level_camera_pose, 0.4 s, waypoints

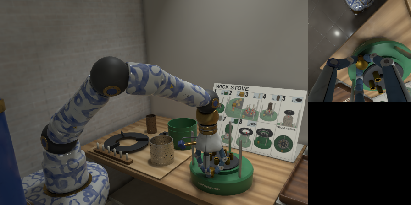R 153 479 784, 3 100 4, 37 -5 93, 22, tips 0 -14 145, 18 9 146, -19 10 146. Base. Camera 559, -2 27 96, 100 7 0
R538620446503600504537495593022t500500500i500500500m500500500 B500500500

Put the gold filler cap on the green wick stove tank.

R538621446502600504552495585007t500501499i477497489m525496487
